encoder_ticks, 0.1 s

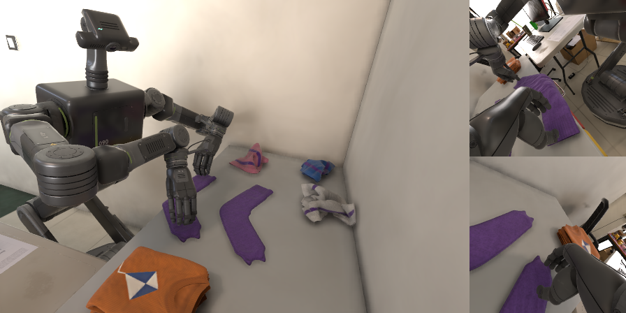R joints 98 20 -92 113 -120 112 -53, 463 -66 848, 0 0 -100, 78 -63 0, 41, tips 15 19 125, 21 75 125, 4 76 125, -12 76 122, -28 78 109. L joints 40 59 -22 128 99 -86 -37, 342 202 848, 0 0 -100, 0 100 0, 42, tips 15 -18 124, 21 -75 125, 4 -76 125, -12 -76 122, -28 -78 109. Torso joints 188. Base. Camera 827 -562 1304, -38 83 -40, 89 45 9
3164,2274,1001,3336,679,3328,1444,41,15,19,125,21,75,125,4,76,125,-12,76,122,-28,78,109,2498,2716,1803,3504,3173,1064,1632,42,15,-18,124,21,-75,125,4,-76,125,-12,-76,122,-28,-78,109,188,0,0,2048

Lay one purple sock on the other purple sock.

3186,2272,978,3337,695,3309,1457,42,15,18,125,21,75,125,4,76,125,-12,76,122,-28,79,109,2497,2716,1804,3506,3171,1066,1632,43,15,-18,124,21,-75,125,4,-76,125,-12,-76,122,-27,-79,109,185,0,0,2048
